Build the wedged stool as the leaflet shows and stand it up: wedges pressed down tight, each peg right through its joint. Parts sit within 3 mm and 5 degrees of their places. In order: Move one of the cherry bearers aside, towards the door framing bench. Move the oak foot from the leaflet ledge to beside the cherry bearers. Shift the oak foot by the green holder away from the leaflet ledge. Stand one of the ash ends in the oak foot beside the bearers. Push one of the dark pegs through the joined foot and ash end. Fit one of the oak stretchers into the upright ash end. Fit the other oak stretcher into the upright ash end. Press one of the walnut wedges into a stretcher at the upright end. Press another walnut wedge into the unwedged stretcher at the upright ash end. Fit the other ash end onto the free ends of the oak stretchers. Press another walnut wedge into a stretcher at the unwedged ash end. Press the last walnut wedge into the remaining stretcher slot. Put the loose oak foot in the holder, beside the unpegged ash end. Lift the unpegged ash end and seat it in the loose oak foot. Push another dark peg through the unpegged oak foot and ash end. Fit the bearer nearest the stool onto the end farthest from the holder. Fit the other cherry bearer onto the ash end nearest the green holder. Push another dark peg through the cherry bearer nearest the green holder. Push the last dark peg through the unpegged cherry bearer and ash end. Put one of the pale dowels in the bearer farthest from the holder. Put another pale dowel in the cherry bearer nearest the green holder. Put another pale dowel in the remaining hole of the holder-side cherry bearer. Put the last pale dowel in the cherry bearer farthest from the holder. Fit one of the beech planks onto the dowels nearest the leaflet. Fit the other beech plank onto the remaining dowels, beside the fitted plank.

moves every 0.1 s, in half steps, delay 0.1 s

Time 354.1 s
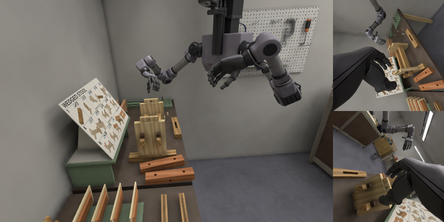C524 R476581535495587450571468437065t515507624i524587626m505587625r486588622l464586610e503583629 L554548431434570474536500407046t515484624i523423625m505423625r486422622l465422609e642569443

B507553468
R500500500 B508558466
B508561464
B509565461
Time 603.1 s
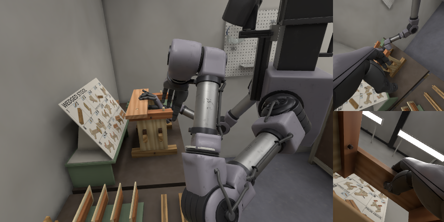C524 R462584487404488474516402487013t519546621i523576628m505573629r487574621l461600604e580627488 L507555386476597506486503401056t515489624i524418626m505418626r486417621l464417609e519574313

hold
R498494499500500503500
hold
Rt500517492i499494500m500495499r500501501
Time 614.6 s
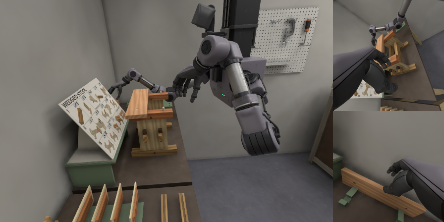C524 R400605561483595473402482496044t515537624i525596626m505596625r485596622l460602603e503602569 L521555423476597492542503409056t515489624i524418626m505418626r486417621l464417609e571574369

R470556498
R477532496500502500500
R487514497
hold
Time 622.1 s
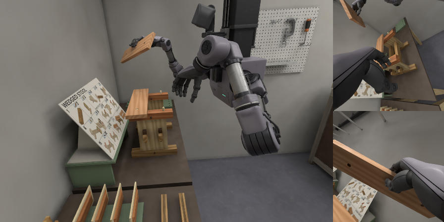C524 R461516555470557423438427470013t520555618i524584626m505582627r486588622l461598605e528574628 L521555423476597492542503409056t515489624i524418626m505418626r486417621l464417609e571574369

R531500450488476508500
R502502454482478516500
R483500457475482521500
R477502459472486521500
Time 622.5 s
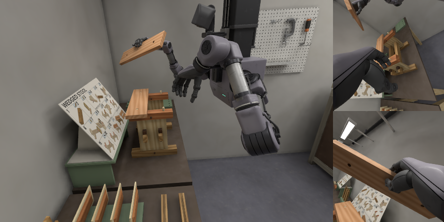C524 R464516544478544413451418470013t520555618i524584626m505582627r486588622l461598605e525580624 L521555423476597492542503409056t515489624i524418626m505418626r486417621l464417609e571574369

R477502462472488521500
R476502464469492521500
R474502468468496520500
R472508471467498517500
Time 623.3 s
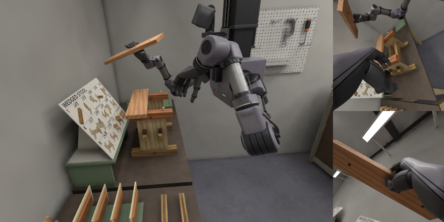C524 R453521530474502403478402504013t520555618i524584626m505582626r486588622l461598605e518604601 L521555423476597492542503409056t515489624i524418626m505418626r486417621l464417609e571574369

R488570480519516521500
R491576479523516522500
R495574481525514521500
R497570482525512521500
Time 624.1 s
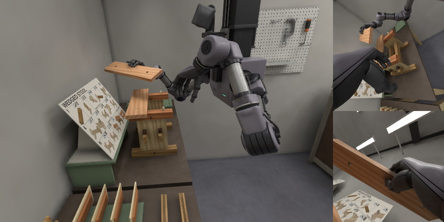C524 R450546524457517412501402480013t520555618i524584626m505582626r486588622l461598605e525613600 L521555423476597492542503409056t515489624i524418626m505418626r486417621l464417609e571574369

R500498500
hold
hold
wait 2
R498496499
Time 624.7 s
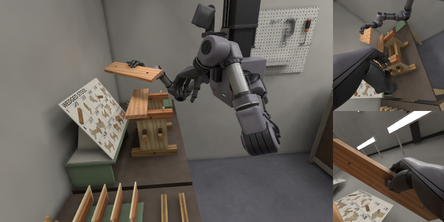C524 R450547524457518412501402480013t520555618i524584626m505582626r486588622l461598605e525613600 L521555423476597492542503409056t515489624i524418626m505418626r486417621l464417609e571574369

hold
R500496500
hold
hold
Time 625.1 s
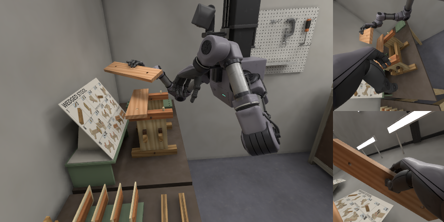C524 R450546524457518412501402480013t520555618i524584626m505582626r486588622l461598605e525613599 L521555423476597492542503409056t515489624i524418626m505418626r486417621l464417609e571574369

B499502498
B495507494
B490515487
B485523480
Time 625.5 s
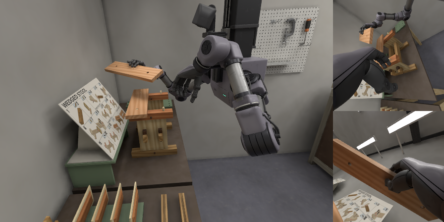C524 R453546524455518413501402479013t520555618i524584626m505582626r486588622l461598605e530613598 L521555423476597493540503408056t515489624i524418626m505418626r486417621l464417609e571574366

B480530474
B476536468
B472542463
B469547458
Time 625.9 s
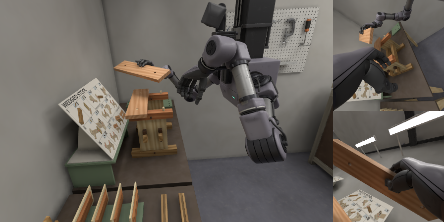C524 R468546525447518417499402479013t520555618i524584626m505582626r486588622l461598605e551613591 L527555417475597495531503405056t515489624i524418626m505418626r486417621l464417609e570574356

B467551455
B465555452
B464556451
B463557450
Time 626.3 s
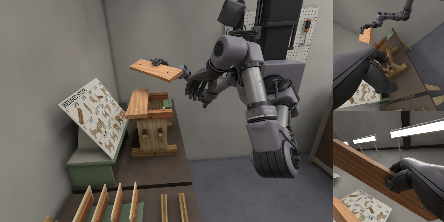C524 R491546522436518426496402480013t520555618i524584626m505582626r486588622l461598605e583613576 L534555406475597498517503402056t515489624i524418626m505418626r486417621l464417609e568574341

R497496500499500502500 B463558448
B464556450
B466554453
B468550456
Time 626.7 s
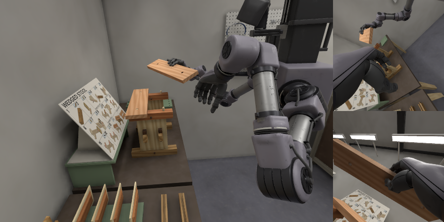C524 R515546516425518436493402481013t521555618i524584626m505581626r486588622l461598605e613613555 L539555395475597502502503400056t515489624i524418626m505418626r486417621l464417609e563574325

B470546459
B473541463
B476535469
B481528475
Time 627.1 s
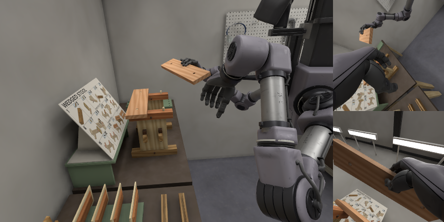C524 R532546509418517445491402482013t521555618i524584626m505582626r486588622l461598605e634613536 L542555386475597505491503400056t515489624i524418626m505418626r486417621l464417609e558574314

B486521481
B491514487
B496506495
hold
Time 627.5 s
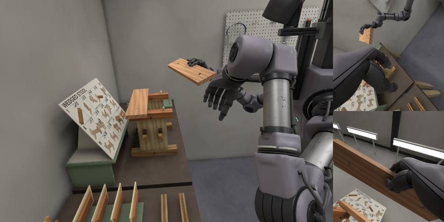C524 R537546506416517449490402482013t521555618i524584626m505581626r486588622l461598605e641613529 L543555383476597506486503401056t515489624i524418626m505418626r486417621l464417609e556574310

hold
hold
hold
R489502504499502504500
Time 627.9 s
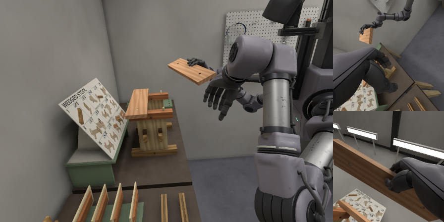C524 R537546506416517449490402482013t521555618i524584626m505581626r486588622l461598605e641613529 L543555383476597506487503401056t515489624i524418626m505418626r486417621l464417609e556574310

R474508507498504509500
R451518506496506515500
R431528505495510519500
R416534497493512520500
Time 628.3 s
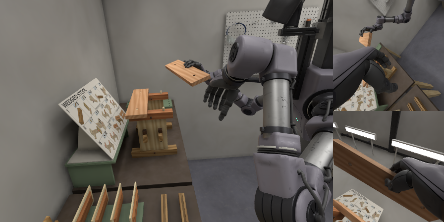C524 R527550507412508453499401485013t521555618i524584626m505581626r486588622l461598605e632617521 L543555383476597506487503401056t515489624i524418626m505418626r486417621l464417609e556574310

R414536488492514522500
R417542475493514520500
R425548466495512519500
R435558456496512515500
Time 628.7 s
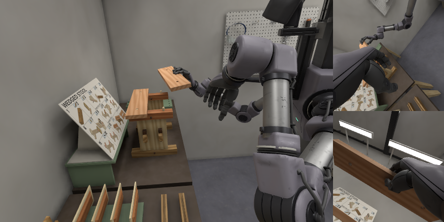C524 R508559503408492461513401490013t521555618i524584626m505581626r486588622l461598605e618621506 L543555383476597506487503401056t515489624i524418626m505418626r486417621l464417609e556574310

R448564454494510510500
R459566453494510510500
R468564455495510509500
R477548462495508506500
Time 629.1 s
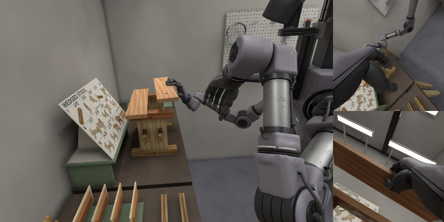C524 R499574493406483470520402493012t521555618i524584626m505581626r486588622l461598605e614624493 L543555383476597506487503401056t515489624i524418626m505418626r486417621l464417609e556574310

R486528476496504505500
R493510489500502503500
hold
R499496502
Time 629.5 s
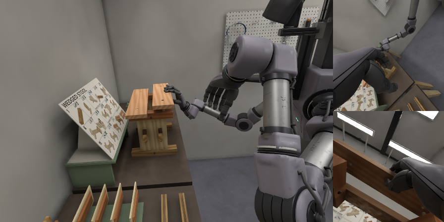C524 R497578489406481472521402494012t521555618i524584626m505581626r486588622l461598605e613624489 L543555383476597506487503401056t515489624i524418626m505418626r486417621l464417609e556574310

hold
R499498502
R499500502
R499504502
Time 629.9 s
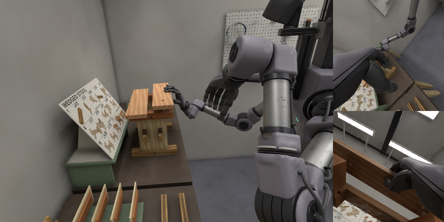C524 R497578490406481472521402494012t521555618i524584626m505581626r486588622l461598605e613624490 L543555383476597506487503401056t515489624i524418626m505418626r486417621l464417609e556574310

R499506502502498501500
R499506502
R497506503502498501500
R496508502
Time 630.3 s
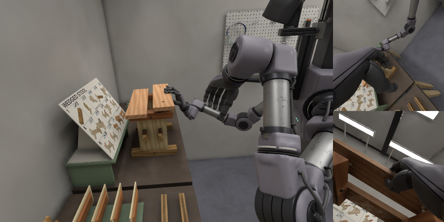C524 R497580490406481471521403493012t521555618i524584626m505581626r486588622l461598605e613624490 L543555383476597506487503401056t515489624i524418626m505418626r486417621l464417609e556574310

hold
R500500500
R500500500
R499504502
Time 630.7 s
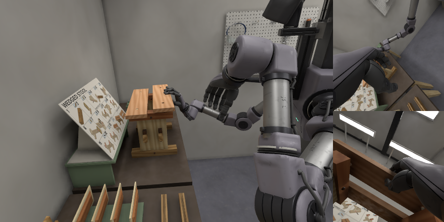C524 R496581490406481470521403493012t521555618i524584626m505581626r486588622l461598605e613624491 L543555383476597506487503401056t515489624i524418626m505418626r486417621l464417609e556574310

R499506502
R500506500
R498508499
R498508499
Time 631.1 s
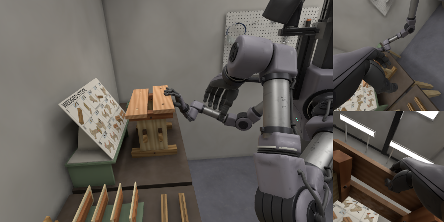C524 R496583490406482470521403493012t521555618i524584626m505581626r486588622l461598605e613624491 L543555383476597506487503401056t515489624i524418626m505418626r486417621l464417609e556574310

R500506500
R499508502
R499508502
R499508502
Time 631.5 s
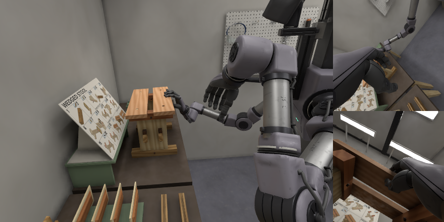C524 R496586490406481470521403493012t521555618i524584626m505581626r486588622l461598605e613624491 L543555383476597506487503401056t515489624i524418626m505418626r486417621l464417609e556574310

R500506500
R498506499
hold
hold
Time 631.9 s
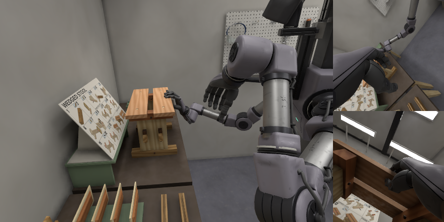C524 R496587490406481470522403493012t521556617i524585626m505582626r486588622l461598605e613624491 L543555383476597506487503401056t515489624i524418626m505418626r486417621l464417609e556574310

Rt497500501i501507500m500508500r499508500l499504498
R500502500t489470509i501510500m500514501
Rt487469509i501512499m500514501
R500502500t491470506i501511498m500512499
Rt500494501i500504500m500503499
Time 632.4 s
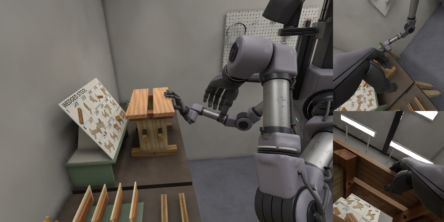C524 R496587490406481470522403493051t510530626i525596626m505596627r485596622l460602603e613624491 L543555383476597506487503401056t515489624i524418626m505418626r486417621l464417609e556574310

Rt505507499i500499501m500499499
Rt506512498i500496501m500497499
Ri500498500
Rt502505499
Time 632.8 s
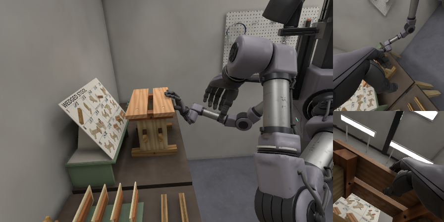C524 R496587490406481470522403493048t514533625i525597626m505596626r485596622l460602603e613624491 L543555383476597506487503401056t515489624i524418626m505418626r486417621l464417609e556574310

Ri500499500
Ri500499500
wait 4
R499500502
hold
hold
hold
R510502501
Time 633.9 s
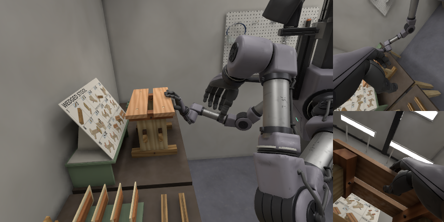C524 R496587490406481470522403493044t515537625i525596626m505596625r485596622l460602603e613624491 L543555383476597506487503401056t515489624i524418626m505418626r486417621l464417609e556574310

R521502500
R541504501
R556502502
R569498505
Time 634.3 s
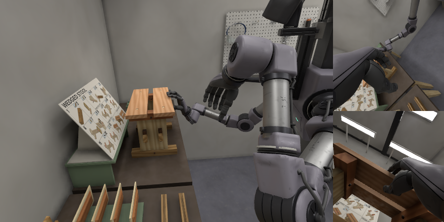C524 R503588490406481471522403493044t515537625i525596626m505596625r485596622l460602603e621629491 L543555383476597506487503401056t515489624i524418626m505418626r486417621l464417609e556574310

R573492509500502500500
R579480514
R584468515500504503500
R584462508
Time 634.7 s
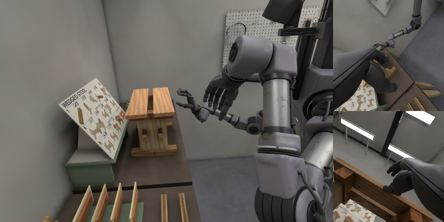C524 R519585493406482472521403493044t515537625i525596626m505596625r485596622l460602603e637635495 L543555383476597506487503401056t515489624i524418626m505418626r486417621l464417609e556574310

R585458498
R580462486500498500500
R572466479500496500500
R555474481500496500500
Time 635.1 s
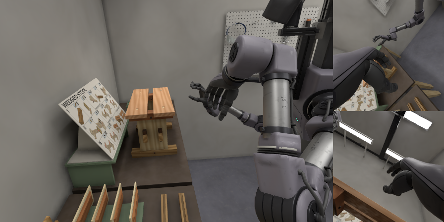C524 R538576491406482472521403492044t515537625i525596626m505596625r485596622l460602603e654635503 L543555383476597506487503401056t515489624i524418626m505418626r486417621l464417609e556574310

R532484487500496500500
R512492492
hold
R500500500
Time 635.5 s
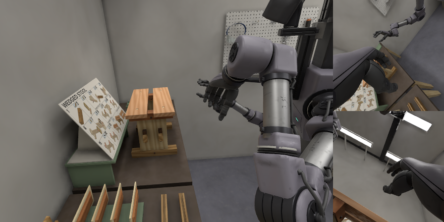C524 R544573489406482470521402493044t515537625i525596626m505596625r485596622l460602603e658634505 L543555383476597506487503401056t515489624i524418626m505418626r486417621l464417609e556574310

hold
hold
hold
hold
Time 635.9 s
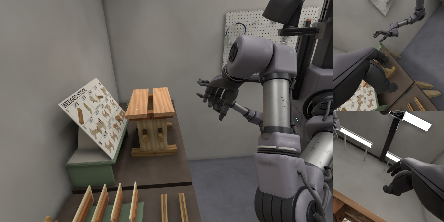C524 R544573489406482470521403493044t515537625i525596626m505596625r485596622l460602603e658634505 L543555383476597506487503401056t515489624i524418626m505418626r486417621l464417609e556574310

hold
hold
hold
hold
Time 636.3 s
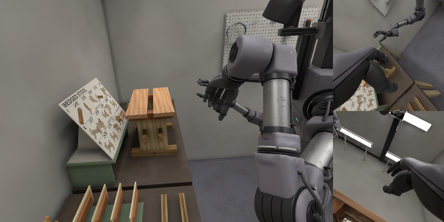C524 R544573489406482470521403493044t515537625i525596626m505596625r485596622l460602603e658634505 L543555383476597506487503401056t515489624i524418626m505418626r486417621l464417609e556574310

hold
hold
hold
hold
